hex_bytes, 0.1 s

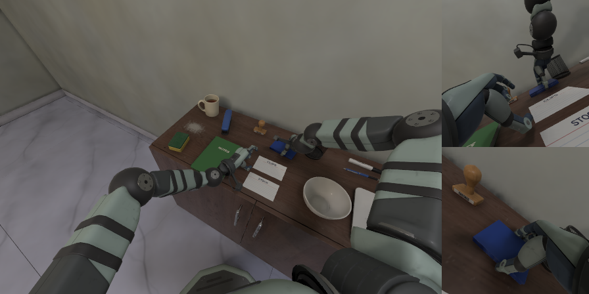R 295 597 506, -18 97 17, 57 -4 82, 64, tips 13 0 104, 17 78 107, 3 76 105, -11 75 102. L 134 567 426, 71 62 32, -31 69 -65, 41, tips 13 -3 99, 13 -77 100, 5 -36 62, -8 -34 56. Camera 1394, 0 76 65, 100 0 0

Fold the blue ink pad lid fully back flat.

8477337E680E7FD7CC62B80080080080080080080080080080080080080A8007FC8008008007CD800800800800800800800800800800800800
